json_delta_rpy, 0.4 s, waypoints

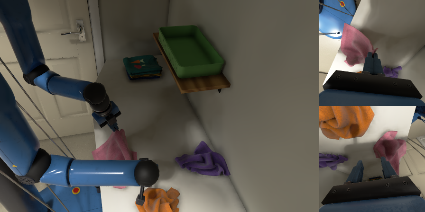R 425 -196 942, 8 52 -85, -99 17 1, 52. L 348 11 983, 25 9 -96, 89 38 26, 4. Base. Camera 304 -658 1759, 24 68 -70, 96 -27 7

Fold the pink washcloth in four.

{"right": {"position": {"x": -1.3, "y": 3.2, "z": 8.3}, "rotation": {"roll": 7.0, "pitch": -1.3, "yaw": 2.9}, "grip": 0.60}, "left": {"position": {"x": 21.0, "y": 23.9, "z": 59.0}, "rotation": {"roll": 2.6, "pitch": -5.7, "yaw": -7.7}}, "base": {"forward": 0.0, "left": -0.1, "turn_left": 0.0}}
